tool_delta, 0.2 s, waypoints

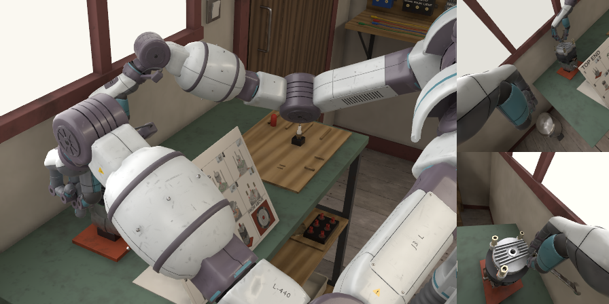R -286 766 1336, -2 99 -13, -97 -6 -25, 12, tips 21 41 153, 30 70 155, 6 76 154. L -245 637 852, 0 100 0, 67 0 -74, 0, tips 29 -55 100, 26 -61 154, 8 -55 93. Base. Camera 1038, 2 51 86, 100 -3 0

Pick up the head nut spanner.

R500500500500500500488t501515496i499492497m500495499 L500500500t500500500i500501500m500500500 B500500500
